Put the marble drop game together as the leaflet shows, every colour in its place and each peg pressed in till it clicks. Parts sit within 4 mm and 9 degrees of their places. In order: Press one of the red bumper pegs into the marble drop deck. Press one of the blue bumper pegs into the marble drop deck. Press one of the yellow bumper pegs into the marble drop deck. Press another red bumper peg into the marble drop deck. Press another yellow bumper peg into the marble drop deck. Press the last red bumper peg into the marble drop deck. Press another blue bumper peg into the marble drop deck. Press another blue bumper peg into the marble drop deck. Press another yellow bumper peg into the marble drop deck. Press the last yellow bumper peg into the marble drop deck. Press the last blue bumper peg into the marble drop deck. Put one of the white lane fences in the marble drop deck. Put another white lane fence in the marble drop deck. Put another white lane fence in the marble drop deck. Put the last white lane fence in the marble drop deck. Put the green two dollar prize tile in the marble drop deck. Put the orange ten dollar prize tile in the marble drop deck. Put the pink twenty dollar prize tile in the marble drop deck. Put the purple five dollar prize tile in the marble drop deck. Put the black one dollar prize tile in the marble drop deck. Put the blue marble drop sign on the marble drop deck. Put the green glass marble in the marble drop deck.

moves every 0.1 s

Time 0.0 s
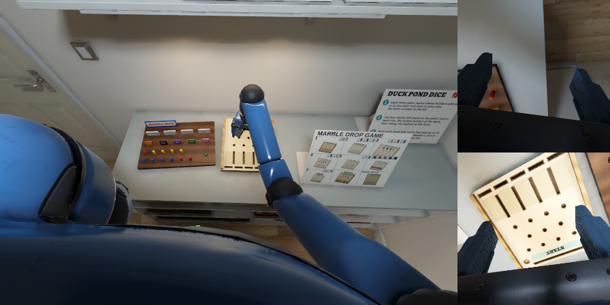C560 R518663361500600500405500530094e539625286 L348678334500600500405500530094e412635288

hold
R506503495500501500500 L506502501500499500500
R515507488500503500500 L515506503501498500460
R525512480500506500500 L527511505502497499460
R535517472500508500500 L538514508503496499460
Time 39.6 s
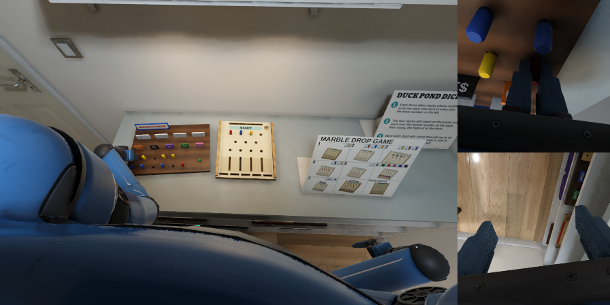C560 R620688247500600500470500595094e546649223 L379709362498591541400501495013e433646279

L501487500
L503477501
L515470503499501500500
L529469506499503500500
L542479509500505500500
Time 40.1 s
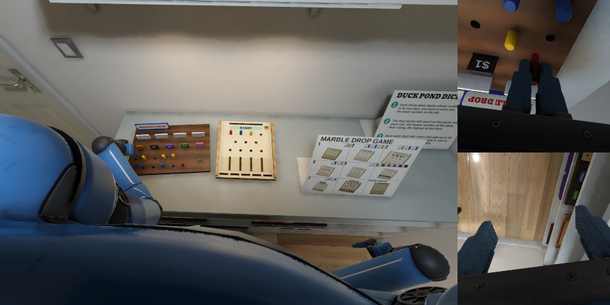C560 R620688247500600500470500595094e546649223 L385697363499592540400500497013e437647278

L551490511500506500500
L555497511500506500500
L555497511500506499500
L554496511501506499500
L554497511500506499500
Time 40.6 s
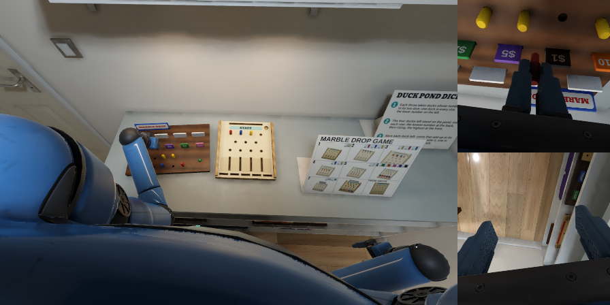C560 R619688247500600500470500595094e546649223 L414693369503591540400500508013e445649273

L554497511500506499500
L554496510500506500500
L554496510500506500500
L554496511500506499500
L553496512501506499500
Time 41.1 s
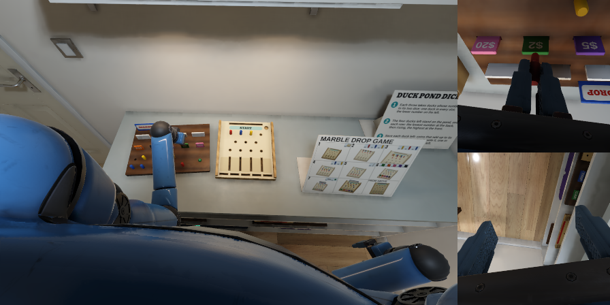C560 R619688247500600500470500595094e546649223 L444691375507592539402500519013e450649273

L554496511501506499500
L554496511500506499500
L554496511500506500500
L554497511500506500500
L554497511500507499500
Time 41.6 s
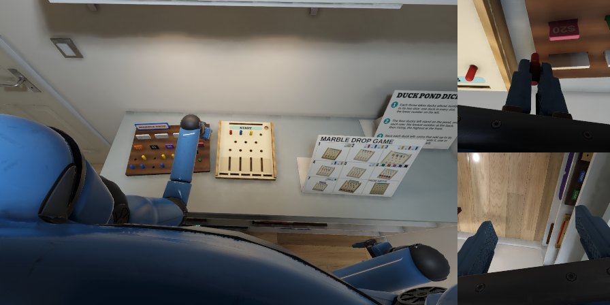C560 R620688247500600500470500595094e546649223 L474690381511591539404499529013e455647280

L554496511500507499500
L554495511500506500500
L554496511500506500500
L554496511500506499500
L554497510500506499500
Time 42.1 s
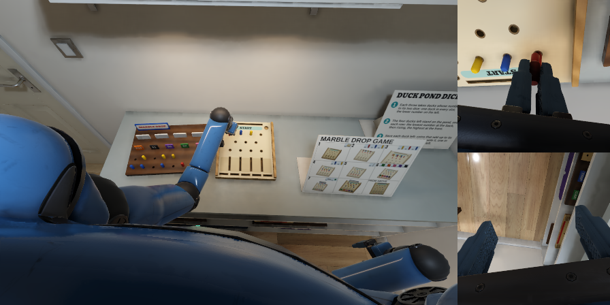C560 R620688247500600500470500595094e546649223 L504688387516592537409500540013e465643292

L554497510500506500500
L553497510500506500500
L553497511500506499500
L552500510500506499500
L548503509500505500500
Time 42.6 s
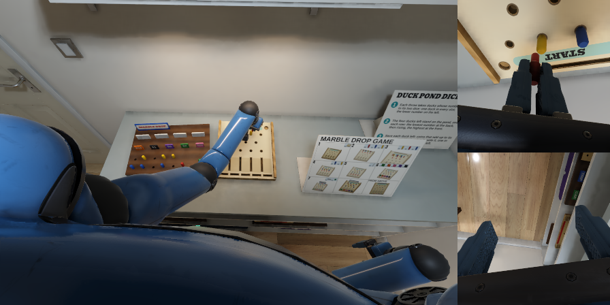C560 R619688247500600500470500595094e546649223 L534687393520592535414500550013e480633304

L533508506501504500500
L516510504
L505508501500501499500
hold
hold
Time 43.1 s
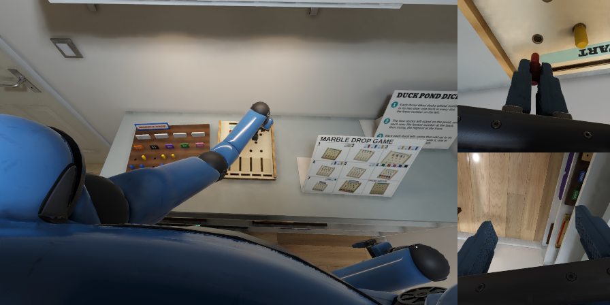C560 R619688247500600500470500595094e546649223 L544691395522591534416500554013e486627309

hold
L499508500
L499515500
L500516500
L500513500501499500500
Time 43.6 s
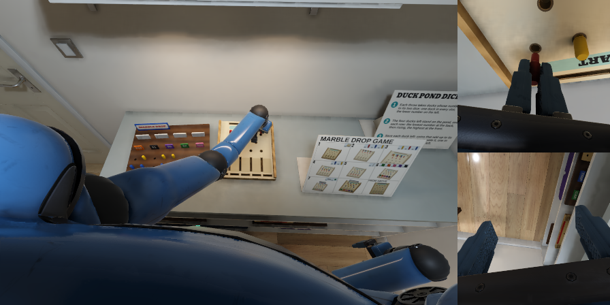C560 R619688247500600500470500595094e546649223 L543696395522591534416500554013e486626310

L500512500
L500512500500500500500
L499514500
L499515501
L498514500
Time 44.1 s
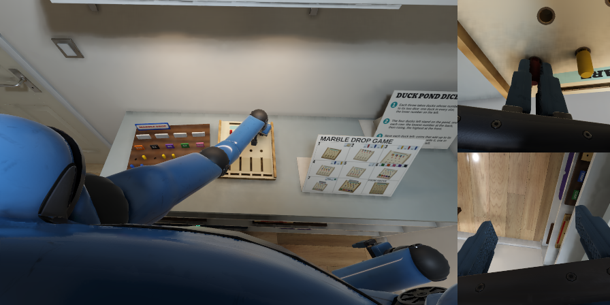C560 R620688247500600500470500595094e546650225 L544701396522591535415500553013e488624313

L498509500
L498505500
L498501500
hold
L499500500
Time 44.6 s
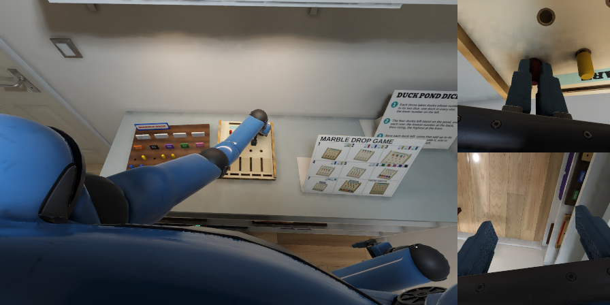C560 R619688246500600500470500595094e546649223 L543701394522591534415500553012e487625311

hold
hold
L499500500500500501518
hold
hold
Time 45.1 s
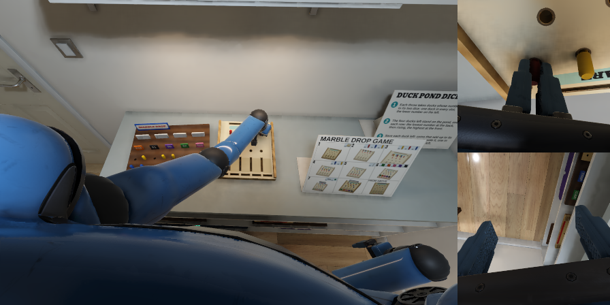C560 R619688247500600500470500595094e546649223 L543701395522591535415500553012e487624311

hold
hold
hold
L500498500
L500489500
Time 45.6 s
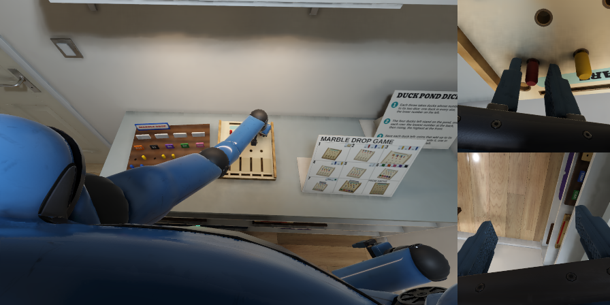C560 R620688247500600500470500595094e546649223 L543701395521591535415500553030e488624311

L496479499500500500504
L480478496499498500500
L463483492497495501500
L452491489496494502500
L448497489496494502500
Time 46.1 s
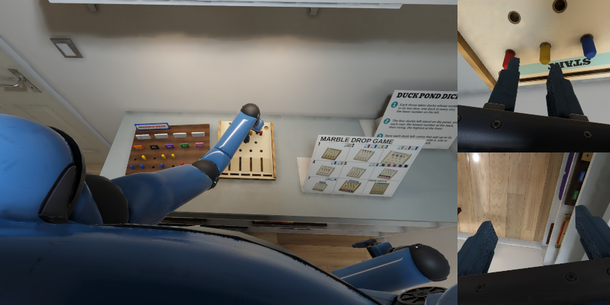C560 R619688247500600500470500595094e546649224 L529692392518593533412500548034e478634304

L447501489496494502500
L447502489496494502500
L446502488496494502500
L447502488496494502500
L447503488496494502500
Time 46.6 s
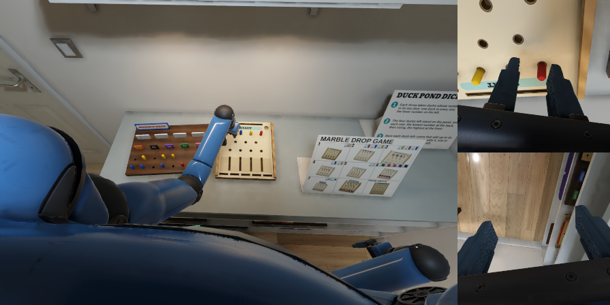C560 R619688247500600500470500595094e546649223 L500692385512595528408501538034e465642294

L446504489496493502500
L447504489495493502500
L448504488495493502500
L447505488495493502500
L447505488495493502500
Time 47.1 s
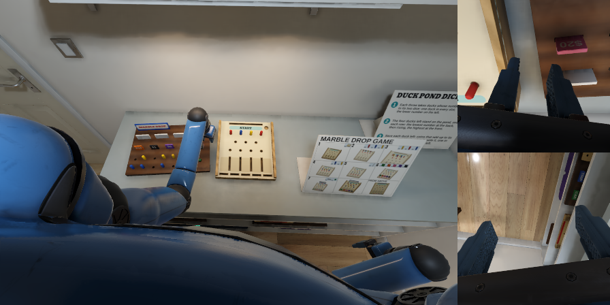C560 R619688247500600500470500595094e546649223 L471694379506598520403501526034e456645288

L448504489496494501500
L448504488496494501500
L448504488496494501500
L448504488496494501500
L448504489497495501500
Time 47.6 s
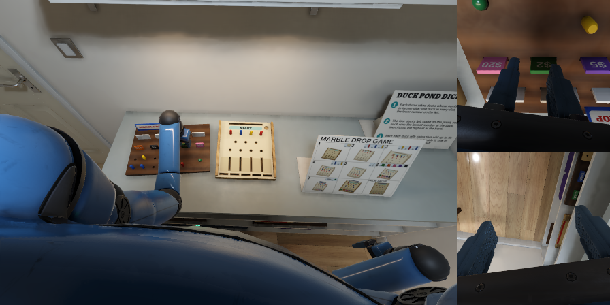C560 R620688247500600500470500595094e546649223 L442696373503599514401501515034e449646285

L448503489496495501500
L448503488496494501500
L448504488496494501500
L448504488496494501500
L449503489496494501500
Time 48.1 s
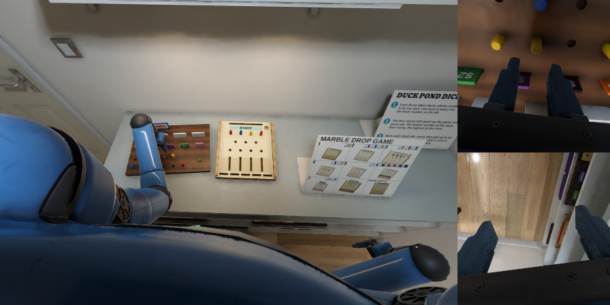C560 R620688247500600500470500595094e546649223 L413699366502600507400501504034e441645288

L449503489496494501500
L452504489496495501500
L464505491497496501500
L477506495498497501500
L489504498499498501500
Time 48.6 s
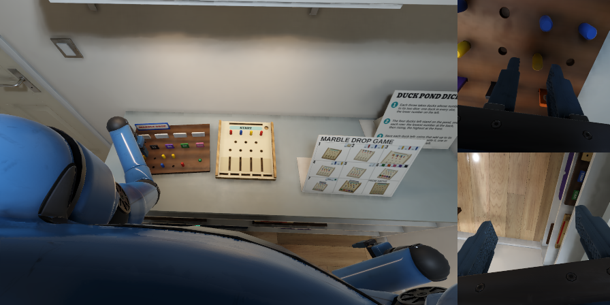C560 R620688247500600500470500595094e546649223 L392702361501600501400501495034e432641292

hold
hold
hold
hold
L501509500
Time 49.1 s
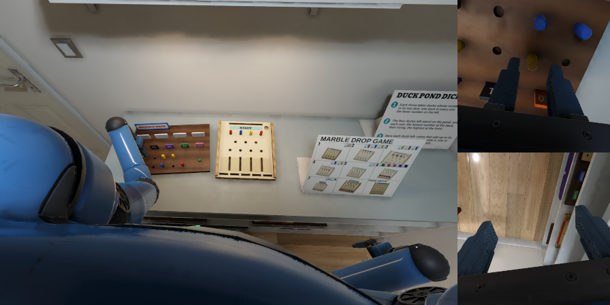C560 R619688247500600500470500595094e546649223 L391702361500600500400500495034e432641292

L501518500499500500500
L501519500
L501515500
L501509500
hold
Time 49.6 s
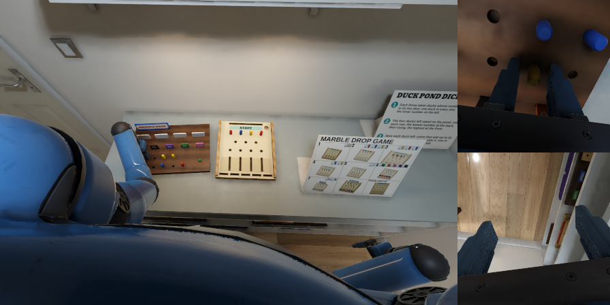C560 R620688246500600500470500595094e546649223 L391710361500600499400500495034e432641293

hold
L500499499500500500466
hold
L500500500
hold
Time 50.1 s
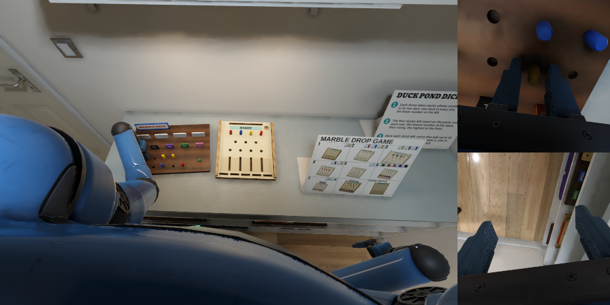C560 R620688247500600500470500595094e546649223 L391710361500600499400500495023e432641293

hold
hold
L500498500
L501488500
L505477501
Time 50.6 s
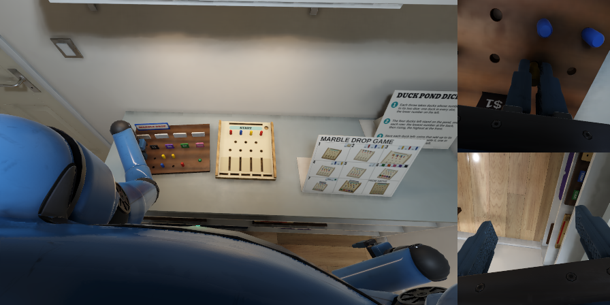C560 R620688246500600500470500595094e546649223 L392706361500600500400500495013e432641293

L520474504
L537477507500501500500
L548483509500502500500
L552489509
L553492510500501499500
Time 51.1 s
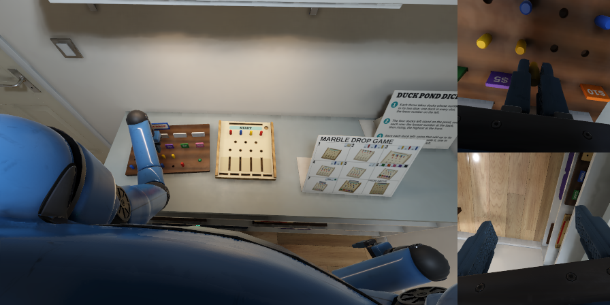C560 R619688247500600500470500595094e546649223 L414696365499600500400499496014e440643290

L553494510500501499500
L553495511500501500500
L553496510500502500500
L553496510
L553496510500501499500
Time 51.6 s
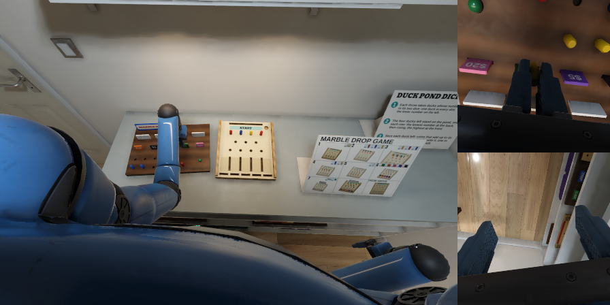C560 R620688247500600500470500595094e546649223 L444694371499600500400499499012e449644291

L553496510500501499500
L553495511500501499500
L553496510500502499500
L553496510
L553496510
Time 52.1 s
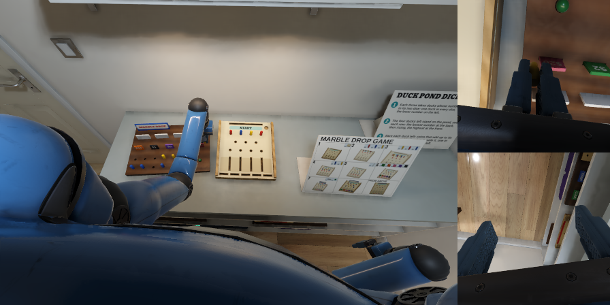C560 R620688247500600500470500595094e546649223 L473692377500600500400500501012e458641298

L553495510500501500500
L553495510
L553496510500502499500
L552497510
L547500509
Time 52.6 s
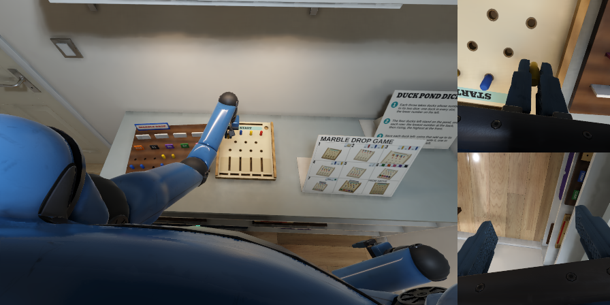C560 R619688247500600500470500595094e546649223 L502690382499600499400500503012e471633307

L533506506
L518511503501501500500
L506508501
L501502500
L499499500500500499500
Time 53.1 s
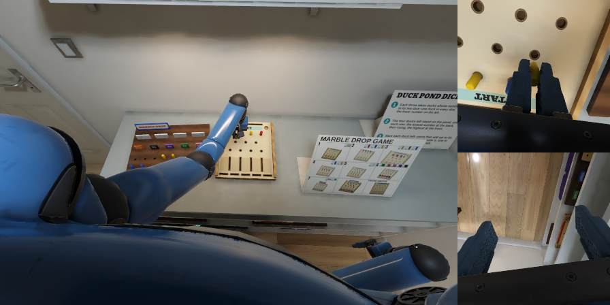C560 R620688247500600500470500595094e546649223 L509694383500600500400500504012e476629311

hold
hold
L500508499
L499515499
L499515499
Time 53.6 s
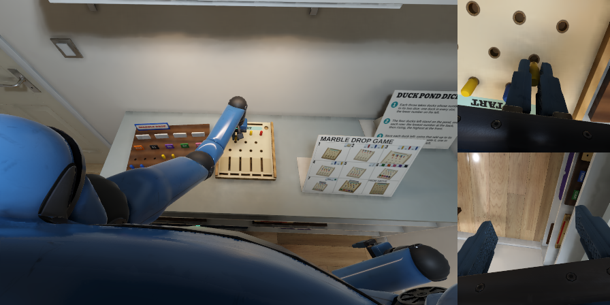C560 R619688247500600500470500595094e546650223 L509698383500600500400500504012e476629311

L499512500
L500512500500500500500
L500512500
L499513500
L499515500
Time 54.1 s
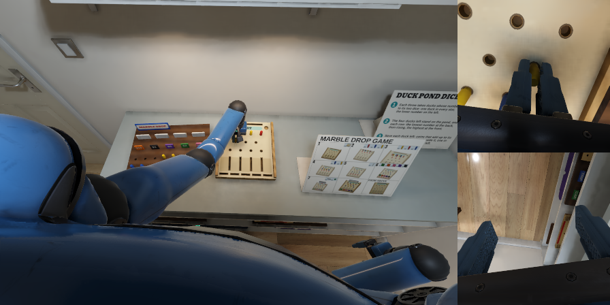C560 R620688247500600500470500595094e546650224 L509703384500600500400500504012e476628313

L499514500
L499509500
L499505500
L499501500
hold
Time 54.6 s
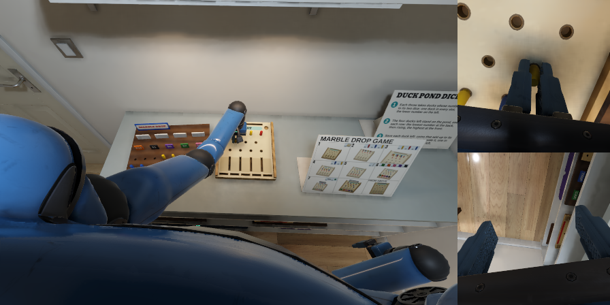C560 R619688246500600500470500595094e546649223 L509703383500600499400500504012e476628312

hold
hold
L500500500500500500500
hold
hold
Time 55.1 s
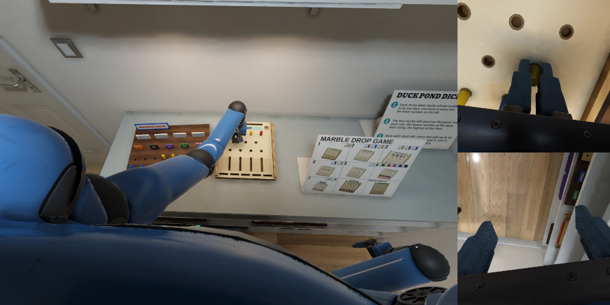C560 R619688247500600500470500595094e546649223 L509703383500600499400500504012e476628312

hold
hold
hold
hold
hold
L500500500500500500518
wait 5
